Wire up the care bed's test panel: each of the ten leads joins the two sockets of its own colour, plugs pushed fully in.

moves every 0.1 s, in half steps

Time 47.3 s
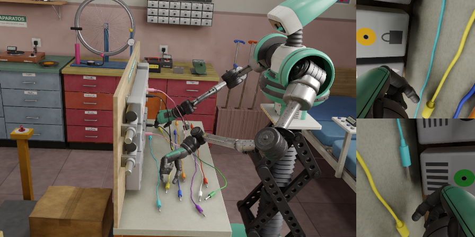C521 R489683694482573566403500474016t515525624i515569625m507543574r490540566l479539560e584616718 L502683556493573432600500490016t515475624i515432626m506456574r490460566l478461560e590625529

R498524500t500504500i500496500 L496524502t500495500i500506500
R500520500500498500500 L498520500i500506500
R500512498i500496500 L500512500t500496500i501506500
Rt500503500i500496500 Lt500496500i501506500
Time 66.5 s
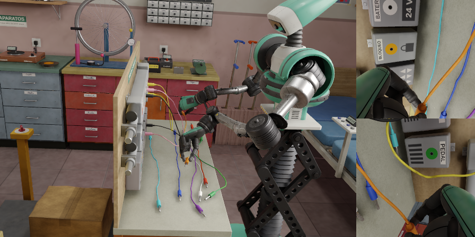C521 R519660694486573567402501479003t515534624i516559626m507545563r490542557l478542552e615626722 L521663569494570429598491483001t515465624i516441626m506456564r490459557l478459551e580611523

R521436415502476498500t502517494i503484494r499501499e480504491 L503462480492524488500
R516434414500474498500l500500499e472504489 L502470486492526488500
R512434414500472498500i502484494r500501499 L498476490492528488500
R508436414500470498500t502516495 L496484498490530488500e503472478
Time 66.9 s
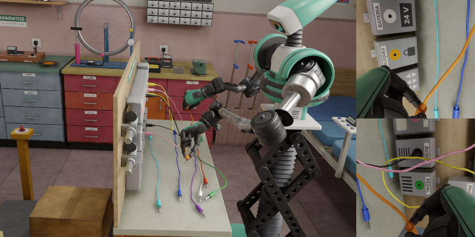C521 R522647676474572564408503460002t515535624i516559626m507545563r490543556l478542551e610627720 L521657566486567427592481465001t515465624i516441626m506455563r490458556l478459551e582605516

R506434414500468498500 L494490502490532488500e500474484
R505434414500466498500t502514495i503485495 L492492506490532488500
R504436414500464498500t502513496i502487496 L492494506490532488500
R505436414500464500500t501508498i501492498m500500499 L494494508490534488500
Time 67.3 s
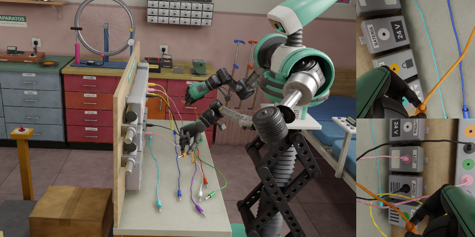C521 R523634658460573556421504439003t515535624i516559626m507545563r490543556l478542551e601629713 L519656567474563427579470447001t515465624i516441626m506455563r490458556l478459551e582601513

R504434414500464500500t501507498 L494496506490534488500
R505434414500466498500m500500501r500500501l501500501 L492494506490534488500
R502434414500466498500 L492494506490532488500
R500436416500464498500 L490494506492532488500
